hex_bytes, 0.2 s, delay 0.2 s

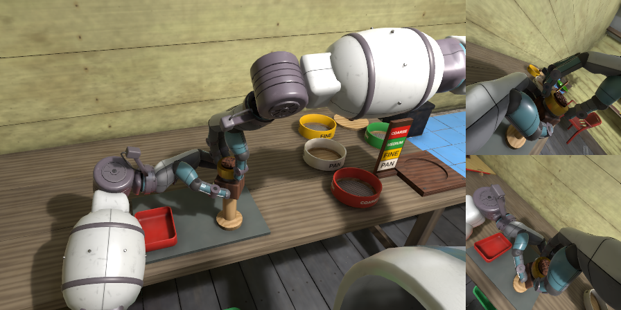R -2 429 572, 2 100 1, -55 0 83, 50, tips 22 22 153, 30 93 154, 6 93 154. L -5 484 575, 92 26 -29, -30 -1 -95, 52, tips 21 -22 153, 29 -94 154, 6 -94 155. Base. Camera 622, 1 58 82, 100 -1 0

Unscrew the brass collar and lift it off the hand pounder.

8057F77FD8078004DFB4F80980D80080B7F38007FF7F4800800800800800800800AFA800800800800800800800800800800800800
